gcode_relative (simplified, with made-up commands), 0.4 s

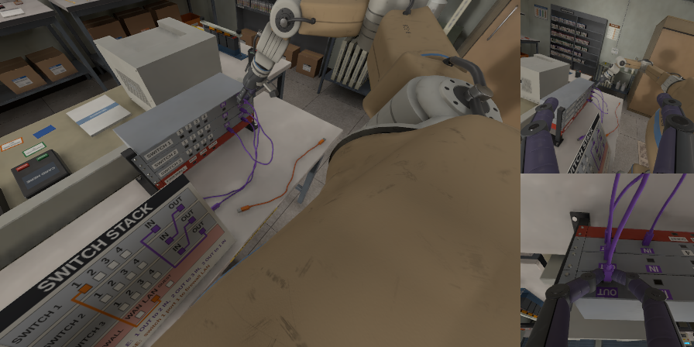R 491 -480 1009, 49 1 -87, -1 100 0, 6, tips 0 -11 146, 0 12 146. L 318 180 1325, 20 -98 -7, -93 -21 30, 126, tips 0 75 146, 0 -74 147. Base. Head -50 56. Camera 62 -55 1415, 36 -43 -83, -77 -64 0

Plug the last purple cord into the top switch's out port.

T1 G91 G1 X11.2 Y0.5 Z-1.1 A0.0 B0.0 C0.0 S0.0
T2 G91 G1 X-0.7 Y0.3 Z0.0
M100 (base) -0.2 0.0 0.0
